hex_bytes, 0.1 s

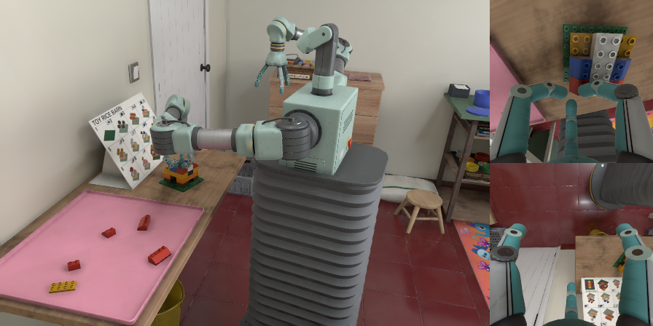R 143 446 1751, 0 100 0, -70 0 -71, 142, tips 0 -82 147, 71 41 147, -71 41 147. L -227 682 1409, 0 100 0, 2 0 100, 18, tips 0 20 133, 13 -7 132, -13 -8 132. Base. Camera 777, 1 42 91, 100 -3 0

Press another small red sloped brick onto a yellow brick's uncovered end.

8008008008008008000008008008008008008008008008008A57007DF8008016CDE278007F47FD800800800800800800800800800
